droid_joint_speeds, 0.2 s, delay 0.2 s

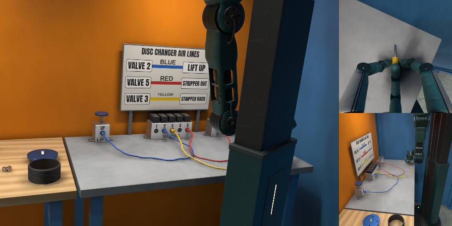R joints 116 4 91 51 -73 81, -9 -422 863, -4 -43 -90, -85 48 -19, 20, tips 0 -21 152, 19 11 152, 10 -6 134. Torso joints 773. Base. Camera -529 927 1356, 63 -74 -24, -74 -66 8

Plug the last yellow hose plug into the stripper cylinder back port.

[0.00, 0.00, 0.00, 0.00, 0.00, 0.00, 0.93, 0.000, 0.000, 0.000, 0.000, 0.000, 0.000, 0.000, 0.000, 0.000, 0.000, 0.000, 0.000, 0.00]
